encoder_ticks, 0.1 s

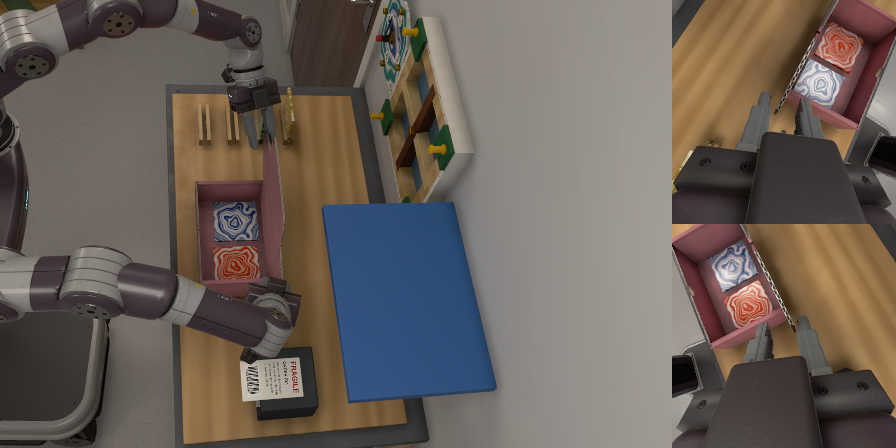R joints 6 58 -2 65 -133 -65 73, 626 -98 1015, 13 66 -74, 98 -20 -1, 31. L joints 21 46 9 69 -132 -63 67, 598 235 1019, 27 -61 -75, -91 -41 0, 31. Torso joints 716. Base. Camera 489 -639 2265, 18 47 -86, 98 -3 19
2117,2703,2020,2782,540,1306,2881,31,2287,2570,2155,2835,550,1331,2815,31,716,0,0,2048

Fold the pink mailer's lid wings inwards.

2118,2673,2033,2824,549,1325,2864,26,2288,2546,2168,2864,556,1341,2799,26,716,0,0,2048
